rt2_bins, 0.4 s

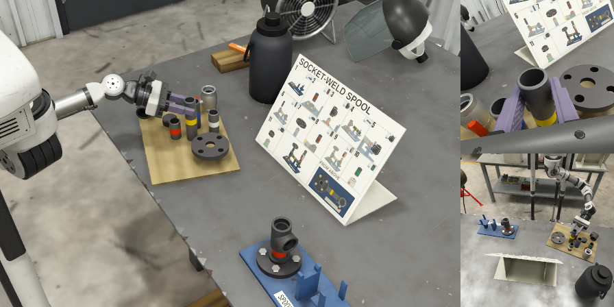R 735 130 126, 72 -62 -31, -66 -75 0, 33. Base. Camera 13 -904 1045, 48 58 -66, 76 -65 -1

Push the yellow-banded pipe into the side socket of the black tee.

0 128 127 139 128 128 128 255 128 128 128
